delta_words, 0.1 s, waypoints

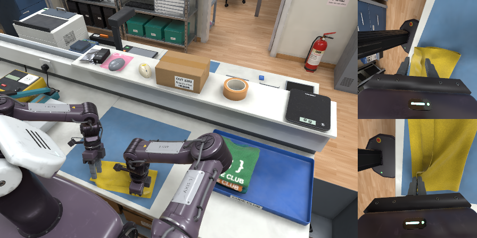R -171 951 503, -9 100 1, 18 0 98, 2. L -365 926 578, 2 88 -47, 10 46 88, 41. Base. Camera 975, -1 72 70, 100 1 0

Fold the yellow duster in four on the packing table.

R left 1 down 1 ccw 1 close 2 L right 1 down 11 away 1 tipaway 0 B500500500
